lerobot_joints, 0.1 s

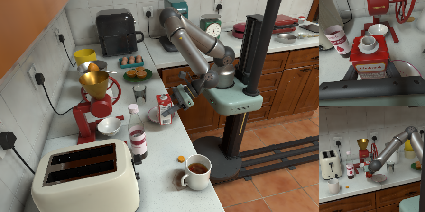R joints 8 52 78 129 -118 90 -53, 462 304 113, 87 -1 -50, -1 -100 0, 54. Torso joints 516. Camera 610 975 635, -15 -79 -59, -97 22 -5
{"j1.pos": 7.7, "j2.pos": 51.7, "j3.pos": 78.2, "j4.pos": 129.1, "j5.pos": -117.9, "j6.pos": 90.1, "j7.pos": -53.2, "grip.pos": 49, "t1.pos": 516.2}

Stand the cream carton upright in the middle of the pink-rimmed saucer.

{"j1.pos": 10.2, "j2.pos": 51.2, "j3.pos": 78.6, "j4.pos": 131.7, "j5.pos": -116.3, "j6.pos": 92.6, "j7.pos": -50.0, "grip.pos": 47, "t1.pos": 516.2}
